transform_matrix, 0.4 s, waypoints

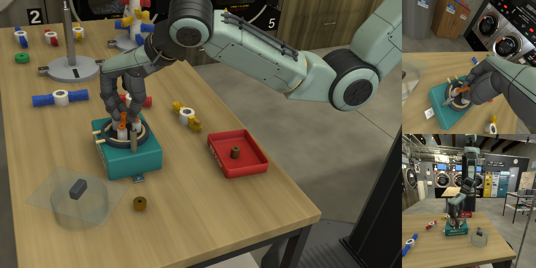R 688 -196 112, 2 -4 -100, 58 -82 4, 9, tips 20 41 149, 31 68 150, 8 69 150, -14 51 68. Camera 837 472 567, -35 -72 -59, -92 39 8
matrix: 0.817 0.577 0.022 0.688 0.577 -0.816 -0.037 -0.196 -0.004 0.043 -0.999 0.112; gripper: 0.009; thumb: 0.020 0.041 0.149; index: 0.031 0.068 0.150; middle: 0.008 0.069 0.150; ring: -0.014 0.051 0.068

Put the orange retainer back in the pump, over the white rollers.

matrix: 0.817 0.577 0.022 0.688 0.577 -0.816 -0.038 -0.196 -0.004 0.043 -0.999 0.108; gripper: 0.000; thumb: 0.020 0.049 0.147; index: 0.031 0.065 0.149; middle: 0.008 0.065 0.148
